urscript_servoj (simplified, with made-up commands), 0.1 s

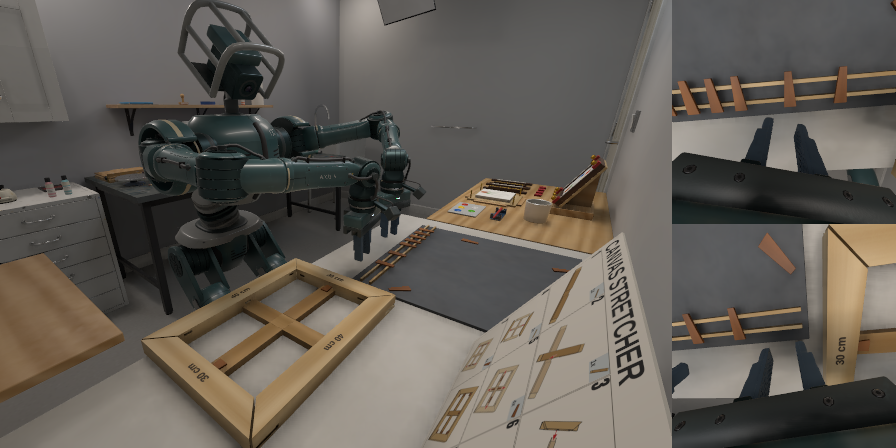R joints 91 13 -95 83 96 -81 64, 470 15 76, -3 9 -100, 9 -99 -9, 30. L joints 105 40 -113 102 99 -76 40, 462 179 77, 0 0 -100, -31 -95 0, 28. Torso joints 305. Base. Camera 836 -605 422, -55 76 -35, 81 59 0
right: servoj([1.5950, 0.2239, -1.6587, 1.4488, 1.6688, -1.4168, 1.1252])
right: rq_move(185)
left: servoj([1.8348, 0.7019, -1.9659, 1.7735, 1.7326, -1.3187, 0.6942])
left: rq_move(190)
set_torso([0.305])
set_base([0.000, 0.000, 0.0000])

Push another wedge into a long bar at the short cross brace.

right: servoj([1.5962, 0.1923, -1.6602, 1.4213, 1.6661, -1.4233, 1.1387])
left: servoj([1.8350, 0.7194, -1.9679, 1.7715, 1.7311, -1.3201, 0.6928])
set_base([0.000, 0.000, 0.0001])
